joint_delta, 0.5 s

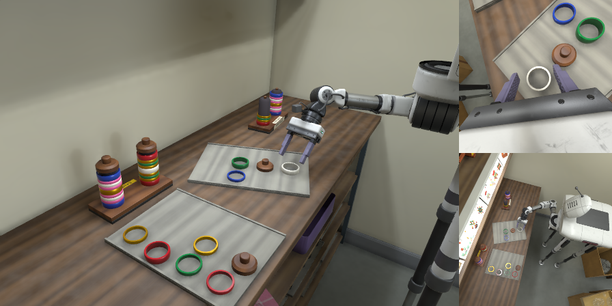R joints 89 73 -94 132 -80 67 -42, 592 13 66, 11 64 -76, 98 -17 -1, 69. Torso joints 644. Base. Camera 241 943 588, 48 -74 -47, -83 -55 3

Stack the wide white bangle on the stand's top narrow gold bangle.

R508478446484461480471500 B500500500
